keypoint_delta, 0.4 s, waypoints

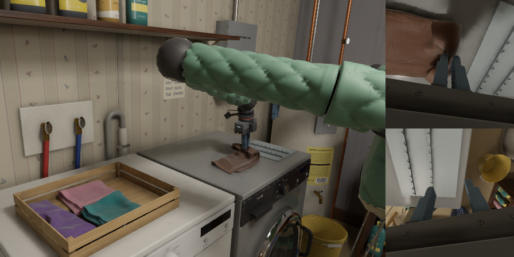R 415 288 1378, 0 100 0, 44 0 90, 51. L 247 393 1208, 8 99 9, 66 -12 74, 8. Base. Camera 449, 1 26 97, 100 -4 0

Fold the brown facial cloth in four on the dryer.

R500500500 L505506505501499500507499507 B500500500
